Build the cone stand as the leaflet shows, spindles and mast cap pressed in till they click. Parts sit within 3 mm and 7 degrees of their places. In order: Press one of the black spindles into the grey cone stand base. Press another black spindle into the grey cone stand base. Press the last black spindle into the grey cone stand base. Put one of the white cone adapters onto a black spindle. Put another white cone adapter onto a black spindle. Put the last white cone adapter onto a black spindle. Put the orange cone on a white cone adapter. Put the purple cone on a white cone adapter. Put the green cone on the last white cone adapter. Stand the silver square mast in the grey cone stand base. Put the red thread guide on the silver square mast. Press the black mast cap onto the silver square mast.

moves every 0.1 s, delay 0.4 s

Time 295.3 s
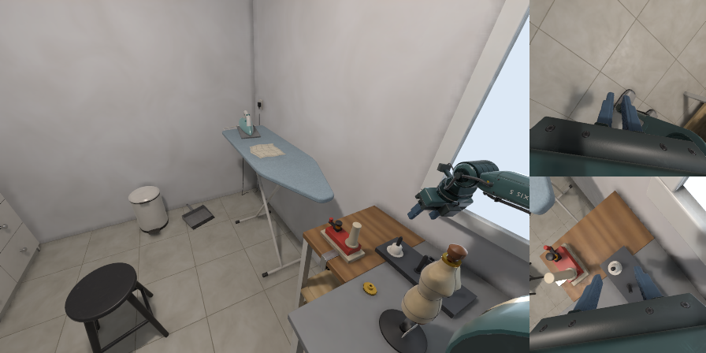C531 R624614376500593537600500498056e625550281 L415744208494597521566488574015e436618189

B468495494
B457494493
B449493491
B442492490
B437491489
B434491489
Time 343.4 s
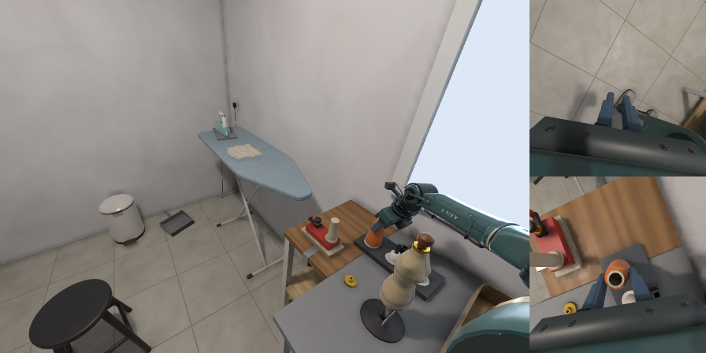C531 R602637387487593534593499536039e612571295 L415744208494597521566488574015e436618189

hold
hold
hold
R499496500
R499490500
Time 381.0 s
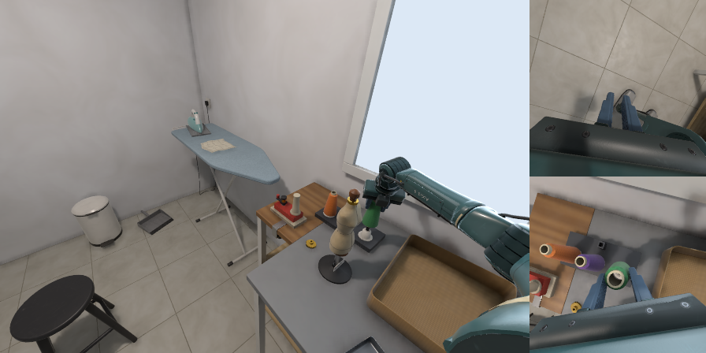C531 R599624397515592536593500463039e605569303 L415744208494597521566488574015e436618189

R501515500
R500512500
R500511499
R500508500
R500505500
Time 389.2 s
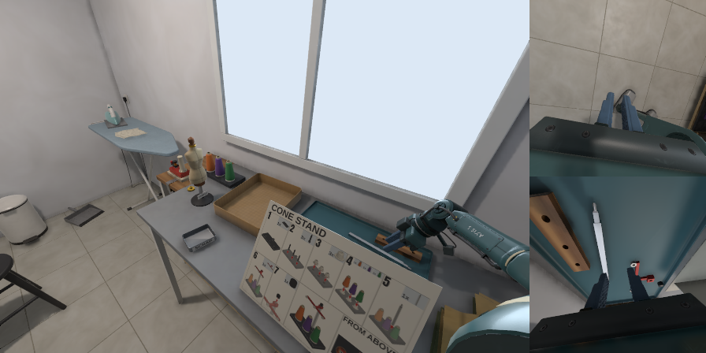C531 R605645375461587529440500420033e614578287 L415744208494597521566488574015e436618189

hold
hold
R500500500
hold
R500501500
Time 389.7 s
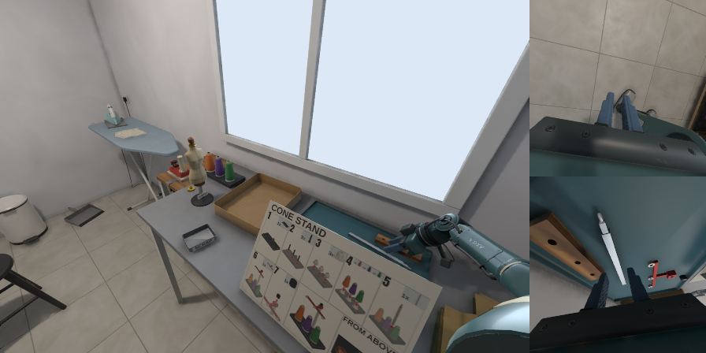C531 R610651378461582541428500431033e611582287 L415744208494597521566488574015e436618189

R500506500
R501511500499500499500
R501516500
R501517500
R500515499
R500511500
R500506500
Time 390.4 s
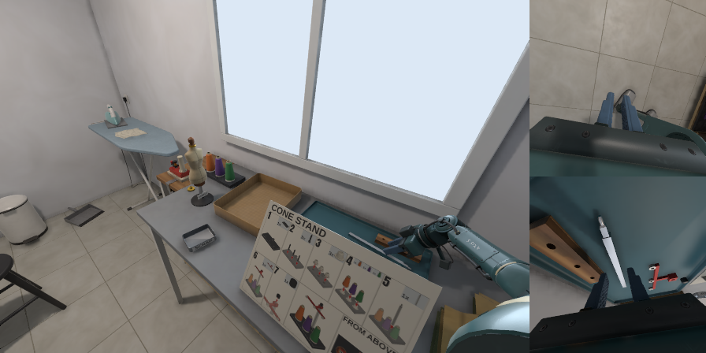C531 R610654378461583540428500431033e609583289 L415744208494597521566488574015e436618189

hold
hold
R500500500500500500466
hold
R500500500
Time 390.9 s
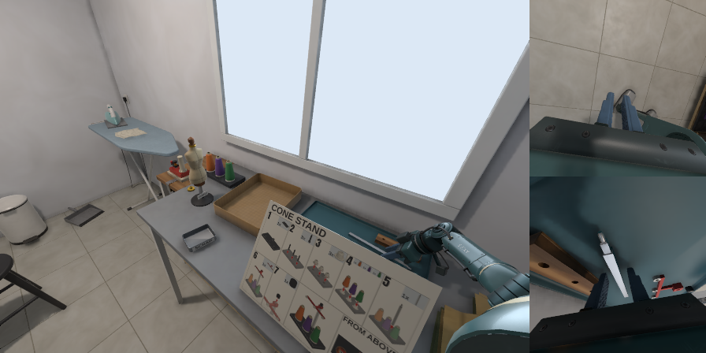C531 R610660378462583540428500431033e605586292 L415744208494597521566488574015e436618189

hold
hold
hold
hold
hold
hold
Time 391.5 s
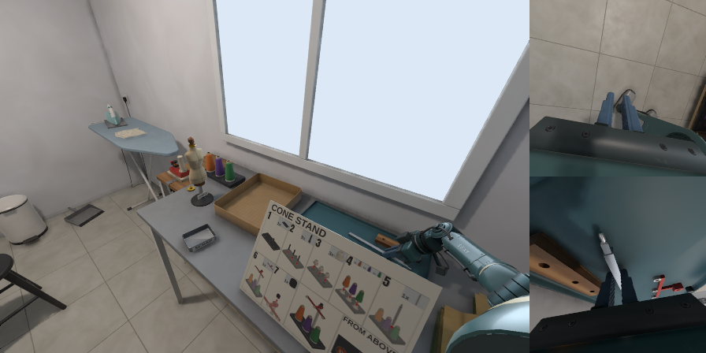C531 R610660378462583540428500431011e605586292 L415744208494597521566488574015e436618189

hold
hold
R499500501
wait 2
R500500500
R500499500
R500493500
R500485500
R501473500
R500463500
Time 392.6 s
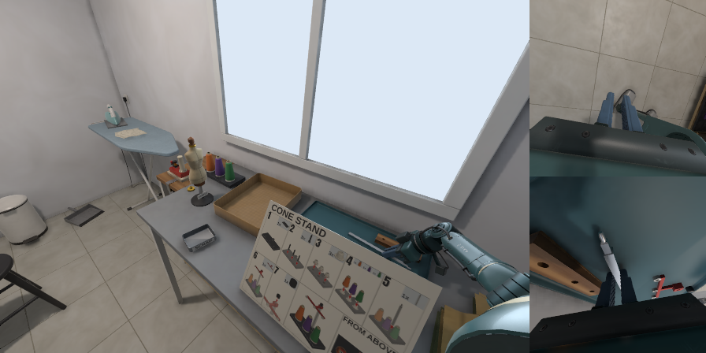C531 R610660378462583540428500431011e605586292 L415744208494597521566488574015e436618189

R499455500e520482486
R499452500e518480488
R500450501e518475491
R500450500
R499450500
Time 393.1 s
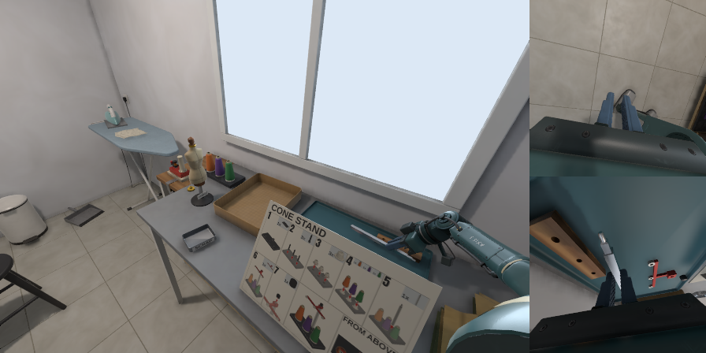C531 R610648378462584540428500431011e611581287 L415744208494597521566488574015e436618189

R499451500501499501500
R500457500
R500464500
R500474500
R500483500
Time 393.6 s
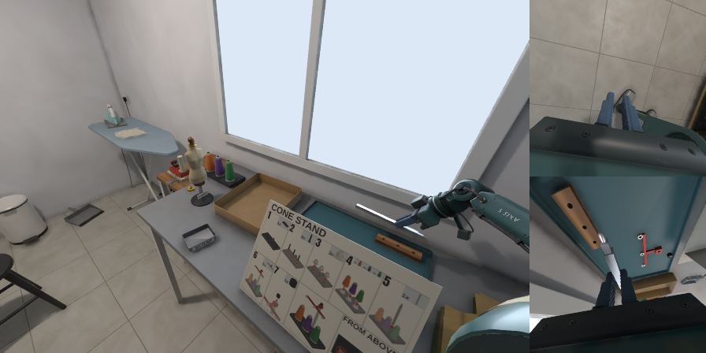C531 R610621378462584540428500431011e620567283 L415744208494597521566488574015e436618188

R500492500
R500497501
hold
hold
B501501500
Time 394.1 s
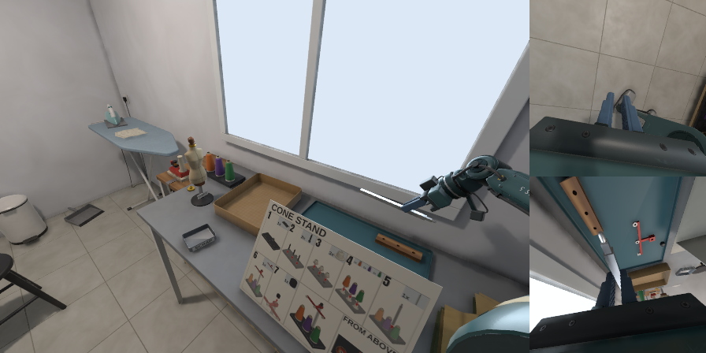C531 R610607378461583540428500430011e624558281 L415744208494597521566488574015e436618188

B506503502
B515507505
B525512509
B535518512
B544523515
B551527517
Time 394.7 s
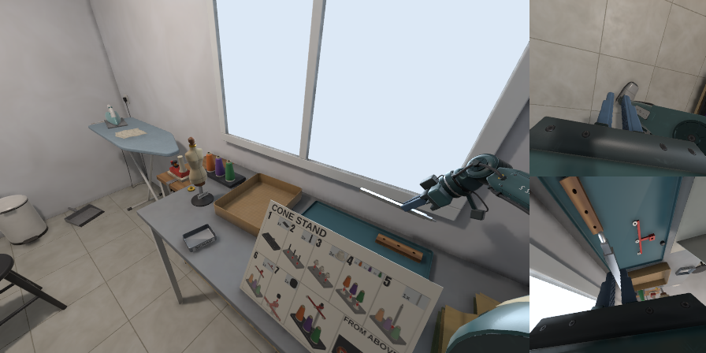C531 R610606378461583540428500430011e623558282 L415744208494597522566488574015e436618189

B556529519
B559530520
B560531521
B559531521
B557530520
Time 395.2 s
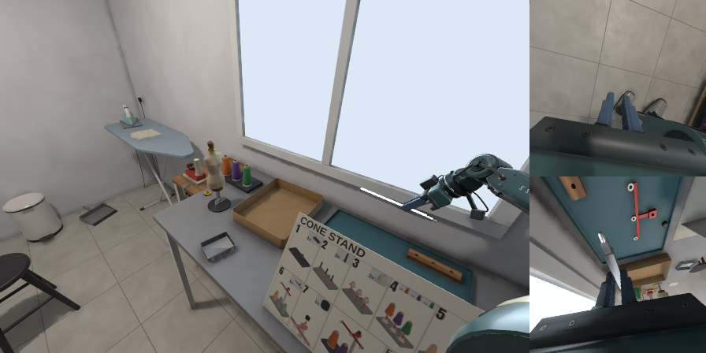C531 R610606378461583540428500430011e623558282 L415744208494597522566488574015e436618188

B552527518
B546524516
B537519513
B529515510
B518509507
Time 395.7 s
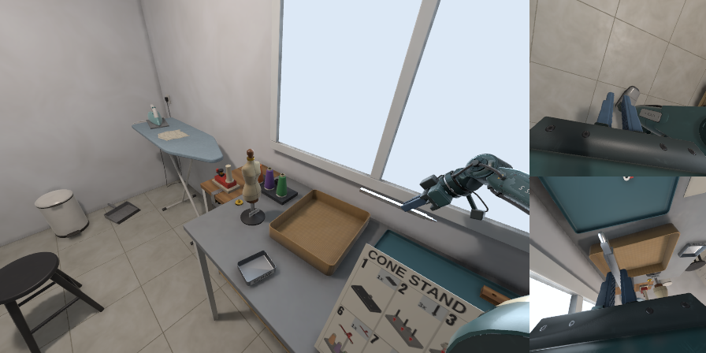C531 R610606378462583540428500430011e624558281 L415744207494598521566488574015e437618188

B508504503
B506501502
B514502504
B526505508
B538508512
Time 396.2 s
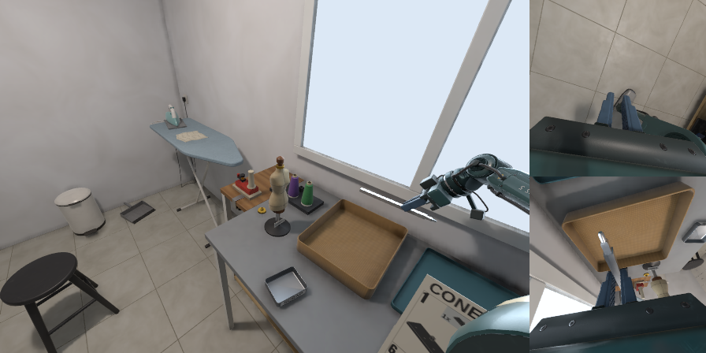C531 R610606378462583540428500430011e624558281 L415744207494598521566488574015e437618188

B548511515
B556512517
B561513518
B565514520
B567514520
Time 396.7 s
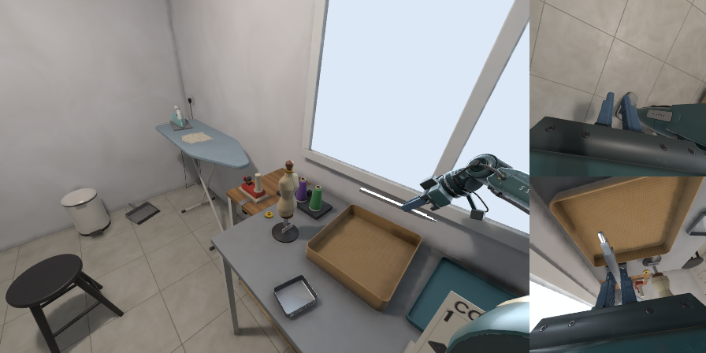C531 R610606378461583540428500430011e623558282 L415744208494597522566488574015e436618188

B566514520
B563514519
B558513518
B552511516
B544509514
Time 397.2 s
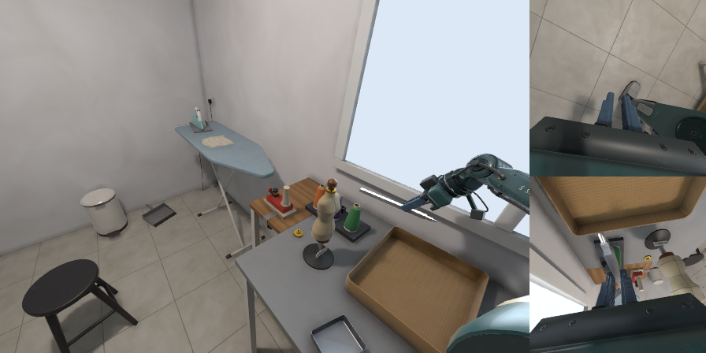C531 R610606378461583540428500430011e624558281 L415744207494597521566488574015e436618188

B534507511
B522504507
B510502503
hold
hold
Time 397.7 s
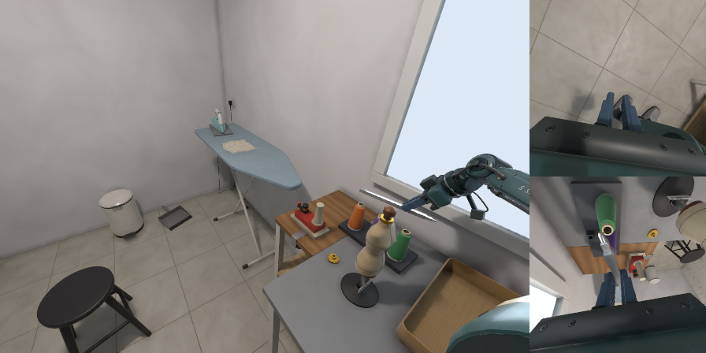C531 R610607378462583540428500430011e624558281 L415744207494598521566488574015e437618188

hold
hold
hold
hold
R500492500500499500500
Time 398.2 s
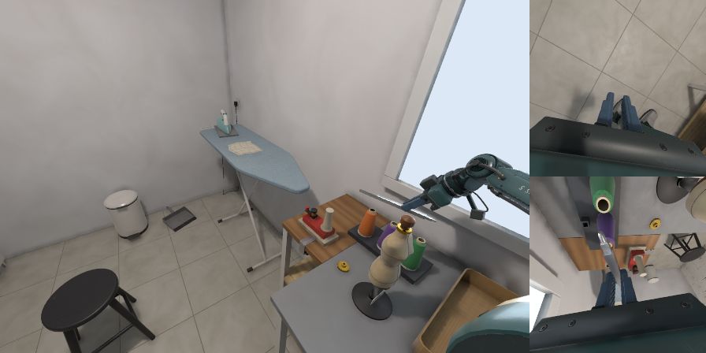C531 R610606378461583540428500430011e623558282 L415744208494597521566488574015e436618188

R501484500499497499500
R503483498497491496500
R503488497494485494500
R504491498493481492500
R506490499493477489500
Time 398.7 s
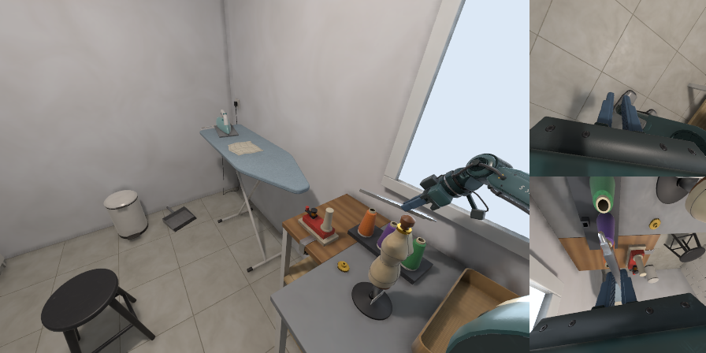C531 R610605378461583540429500430011e623558282 L415744208494597521566488574015e436618188

R509489498493474487500
R511489499494472485500
R513491499495471484500
R514493500497471484500
R516494501499471484500
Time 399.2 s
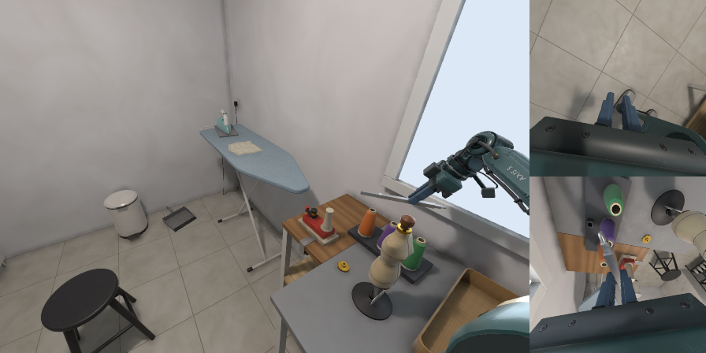C531 R612599377463591521451500413011e616561293 L415744208494597521566488574015e436618188

R516495503501471484500
R516496504502471484500
R515497505504470484500
R516497505505470485500
R516498506507471486500
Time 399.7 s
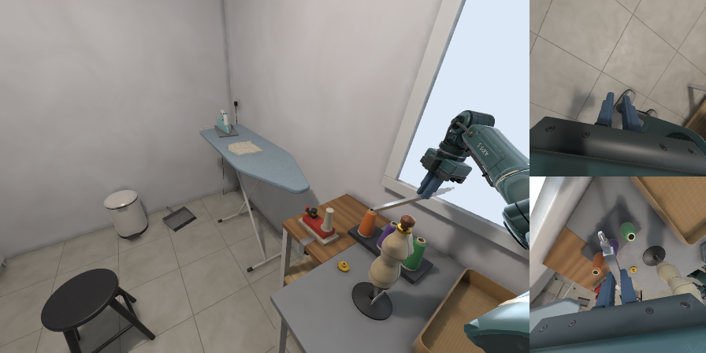C531 R619594377485599500502500400011e606554306 L415744208494597521566488574015e436618188

R515499507509472487500
R513501507510472488500
R511502507511471490500
R510504507512470491500
R509505507513471492500
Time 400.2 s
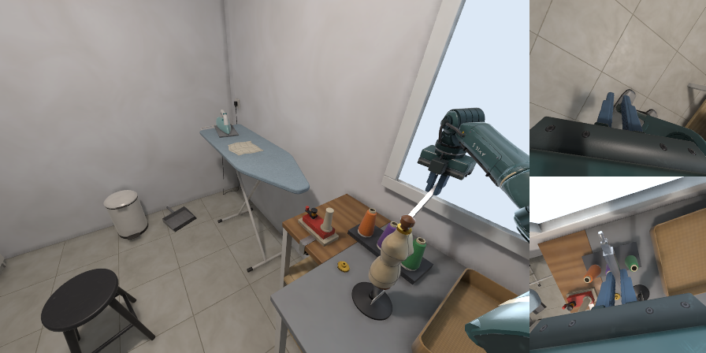C531 R627592380512599508553500415011e610554303 L415744208494597521566488574015e436618188

R506506507514471493500
R503508507515471494500
R501510506515471496500
R500510504515472498500
R500509503514475500500
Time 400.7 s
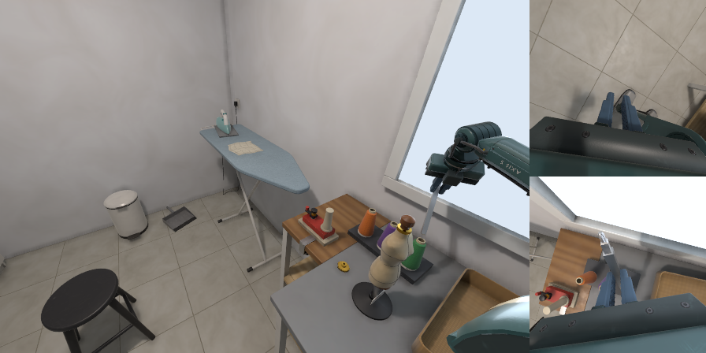C531 R633595384519591537589500454011e621552288 L415744208494597521566488574015e436618188

R500508503513477501500
R500509502511479501500
R498510501511479502500
R496510501511479502500
R496511501510480503500
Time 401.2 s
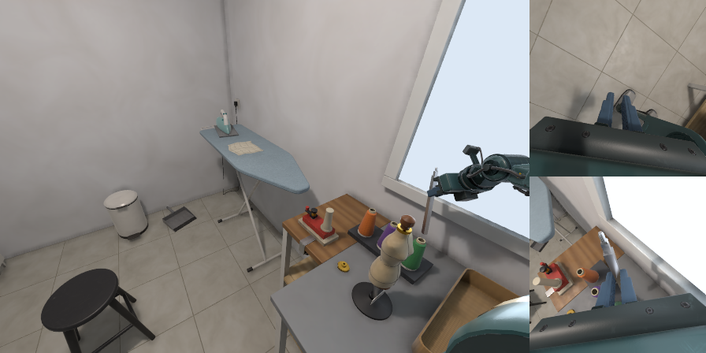C531 R634600386497576565600501504011e626543277 L415744208494597521566488574015e436618188

R495515501509480504500
R496516500507485503500
R497516500
R499512500501499500500
hold
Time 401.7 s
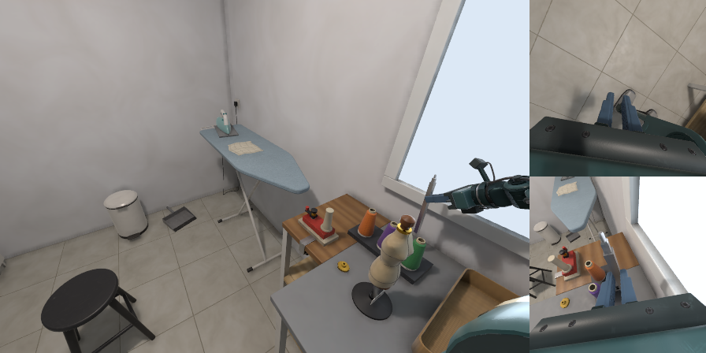C531 R633605387468561572591501540011e625548280 L415744208494597521566488574015e436618188

R501501500
hold
hold
hold
R494500502
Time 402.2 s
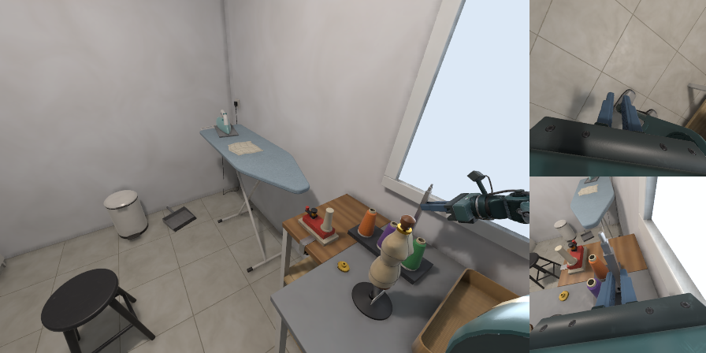C531 R631612387456555571585500552011e622556285 L415744208494597521566488574015e436618188

R488501505500499501500
R483503507
R482505508501499502500
R486507506
R493508503
hold
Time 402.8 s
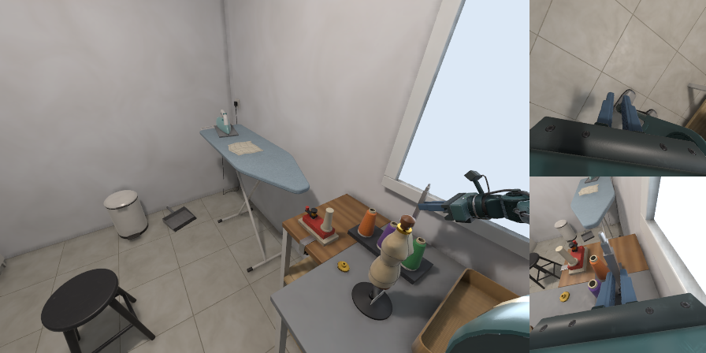C531 R629612388456555571585501552011e622556286 L415744208494597521566488574015e436618188

hold
R500500500
hold
hold
R501500500
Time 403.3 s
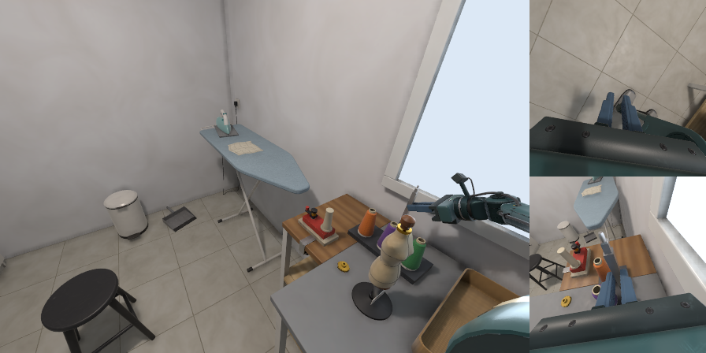C531 R624615391454554571585502553011e621558287 L415744208494597521566488574015e436618188

R501501501
R500503501
R500504500
R500505500
R500506500
R500506500
R500506500
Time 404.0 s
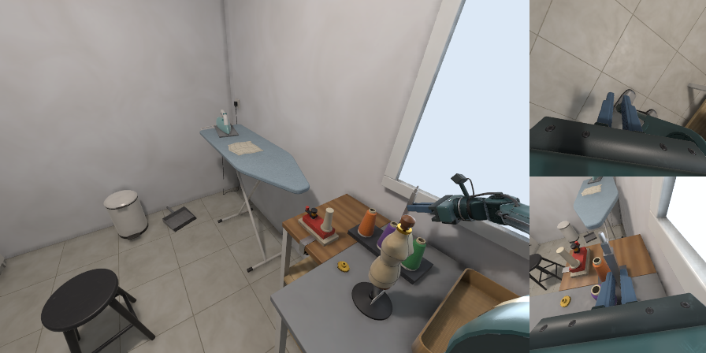C531 R624616391454554571585502553011e620559288 L415744208494597521566488574015e436618188

R500506500
R500505500
R500505500
R500506500
R500506500
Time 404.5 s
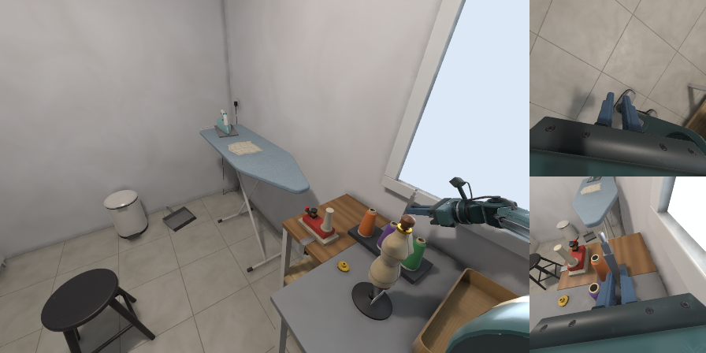C531 R624619391454554571585502553011e619561288 L415744208494597521566488574015e436618188

R500505500
R500505500
R500506500
R500500500500500500500
hold
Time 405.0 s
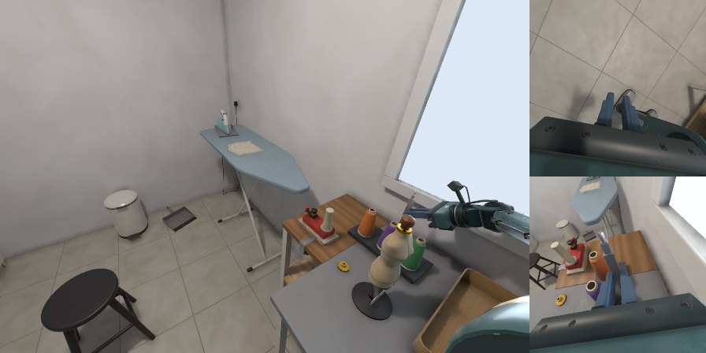C531 R624622391454554571585502553011e618563289 L415744208494597521566488574015e436618188

hold
hold
hold
hold
R500500500500500500519
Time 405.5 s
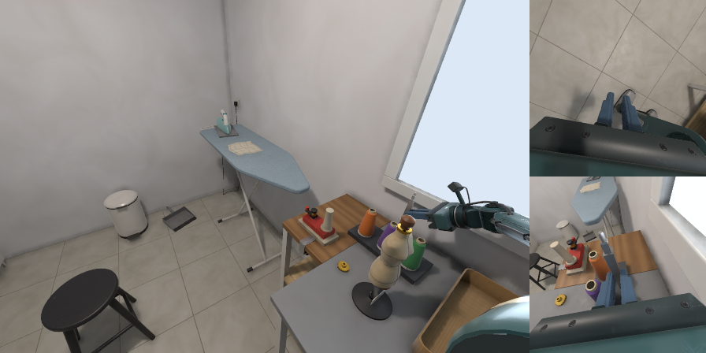C531 R624622391454553571585502553011e618563289 L415744208494597521566488574015e436618188

hold
hold
hold
hold
R503495496
R504488491499499499500
